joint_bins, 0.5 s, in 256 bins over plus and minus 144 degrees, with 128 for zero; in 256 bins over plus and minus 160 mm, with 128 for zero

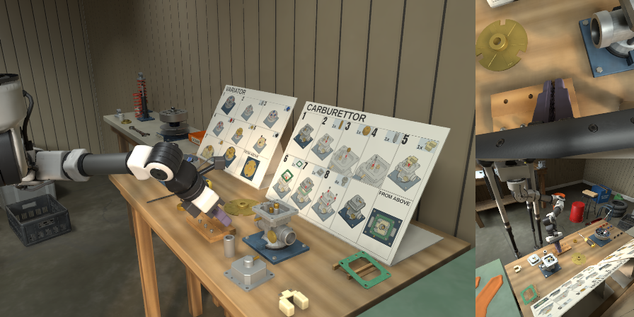R joints -92 70 101 138 142 74 -54, 669 116 34, 61 7 -79, 10 -99 -1, 4. Torso joints 646. Base. Camera 341 -644 462, 41 85 -32, 90 -44 -3

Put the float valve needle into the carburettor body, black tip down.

137 133 114 129 117 136 124 1 128 128 128 128
